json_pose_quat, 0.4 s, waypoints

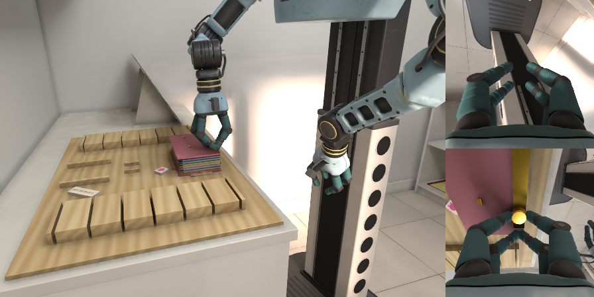R 341 -55 876, -3 7 -100, -99 16 4, 16, tips 18 -17 129, 19 15 130, -19 3 129, -19 -6 129. L 74 86 760, -31 -35 -88, 22 -93 29, 19, tips 19 18 131, 19 -18 131, -19 -18 131, -19 18 131. Base. Camera 666 633 1140, -43 -84 -34, -89 46 -2
{"right": {"position": [0.341, -0.055, 0.876], "rotation": [0.013, -0.647, 0.762, 0.035], "gripper": 0.016, "thumb": [0.018, -0.017, 0.129], "index": [0.019, 0.015, 0.130], "middle": [-0.019, 0.003, 0.129], "ring": [-0.019, -0.006, 0.129]}, "left": {"position": [0.074, 0.086, 0.760], "rotation": [0.166, 0.967, 0.085, -0.175], "gripper": 0.019, "thumb": [0.019, 0.018, 0.131], "index": [0.019, -0.018, 0.131], "middle": [-0.019, -0.018, 0.131], "ring": [-0.019, 0.018, 0.131]}, "base": [0.000, 0.000, 0.000]}

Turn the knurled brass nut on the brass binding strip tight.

{"right": {"position": [0.343, -0.057, 0.877], "rotation": [0.014, -0.610, 0.792, 0.033], "gripper": 0.001, "thumb": [0.019, 0.017, 0.108], "index": [0.019, -0.033, 0.086], "middle": [-0.019, -0.039, 0.083], "ring": [-0.019, 0.037, 0.085]}, "left": {"gripper": 0.020, "index": [0.019, -0.018, 0.130], "middle": [-0.019, -0.018, 0.130], "ring": [-0.019, 0.018, 0.130]}}
